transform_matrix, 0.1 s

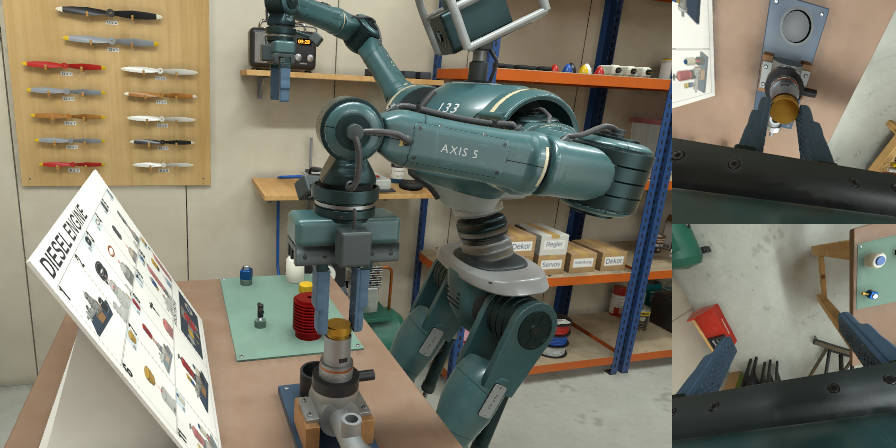R 387 -278 368, 0 0 -100, 0 100 0, 110. L 462 487 152, 0 0 -100, -100 1 0, 29. Base. Camera 630 991 403, -29 -92 -26, -96 29 5
right matrix: -1.000 0.001 0.001 0.387 0.001 1.000 0.001 -0.278 -0.001 0.001 -1.000 0.368; gripper: 0.110
left matrix: -0.010 -1.000 -0.004 0.462 -1.000 0.010 -0.002 0.487 0.002 0.003 -1.000 0.152; gripper: 0.029
base: 0.000 0.000 0.000

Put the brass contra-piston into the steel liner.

right matrix: -1.000 0.001 0.001 0.387 0.001 1.000 0.000 -0.277 -0.001 0.000 -1.000 0.368
left matrix: -0.011 -1.000 -0.008 0.462 -1.000 0.011 -0.003 0.488 0.003 0.008 -1.000 0.148; gripper: 0.000
